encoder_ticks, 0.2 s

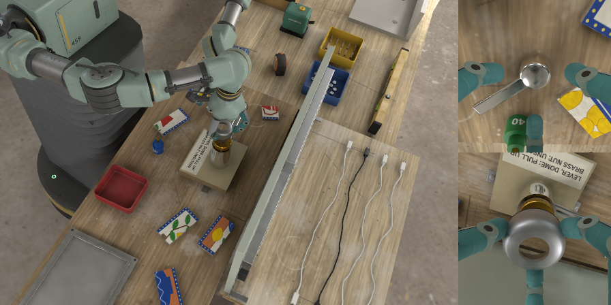R joints 104 3 -94 55 -116 116 103, 596 -7 209, 0 0 -100, 0 100 0, 51, tips 0 -35 146, 30 17 146, -28 16 146. L joints 100 33 -110 110 -112 87 -88, 463 144 63, 0 0 -100, -74 -67 0, 63, tips 0 39 146, 34 -20 146, -34 -20 146. Torso joints 308. Base. Camera 922 -616 1201, -23 47 -85, 82 56 9
3229,2085,974,2674,731,3373,3219,51,0,-35,146,30,17,146,-28,16,146,3190,2425,793,3298,768,3039,1041,63,0,39,146,34,-20,146,-34,-20,146,308,0,0,2048

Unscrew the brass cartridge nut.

3267,2185,978,2796,742,3400,3228,37,0,-6,135,-5,-3,127,5,-3,128,3273,2415,819,3278,840,3102,958,63,0,39,146,34,-20,146,-35,-20,146,308,0,0,2048
